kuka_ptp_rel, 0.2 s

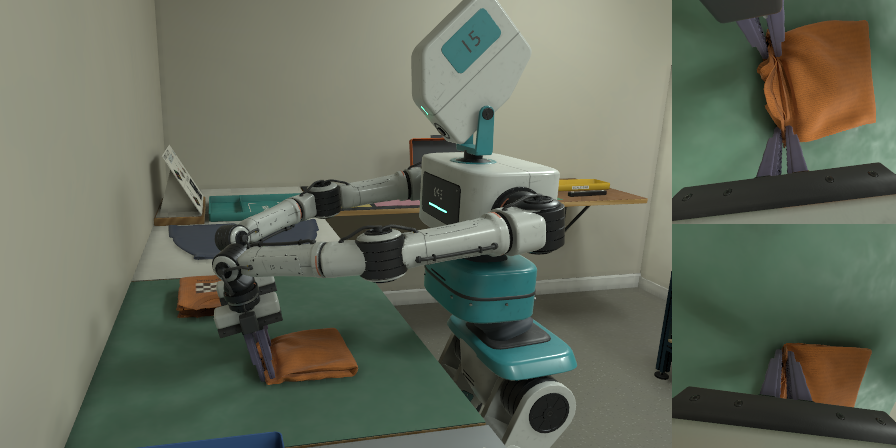R joints 82 5 -93 44 -81 90 -49, 540 -63 819, -24 6 -97, -97 4 24, 9. L joints 83 4 -96 39 100 -91 -58, 548 79 818, -24 -4 -97, -97 6 24, 8. Torso joints 331. Base. Camera 654 1150 1416, -22 -94 -25, -97 23 1

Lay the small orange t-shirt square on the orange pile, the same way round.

R: PTP_REL {A1 0.05, A2 0.03, A3 0.01, A4 0.03, A5 0.01, A6 0.05, A7 0.01}
R: GRIP(6.4)
L: PTP_REL {A1 0.06, A2 0.11, A3 0.03, A4 0.21, A5 0.01, A6 -0.04, A7 0.11}
L: GRIP(6.8)
